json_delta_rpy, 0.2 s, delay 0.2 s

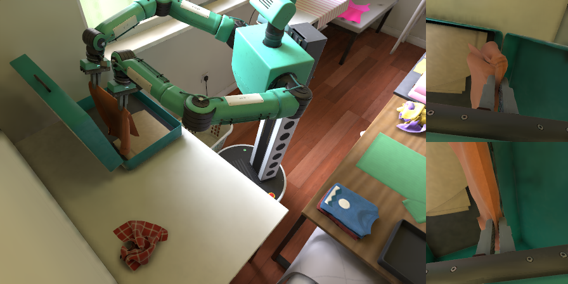R 786 -219 1105, 26 12 -96, 87 40 28, 8. L 700 -47 1103, 25 12 -96, 87 40 27, 8. Base. Camera 690 845 1896, -27 -58 -77, -93 37 5

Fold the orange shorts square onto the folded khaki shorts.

{"right": {"grip": 0.05}, "left": {"grip": 0.05}}
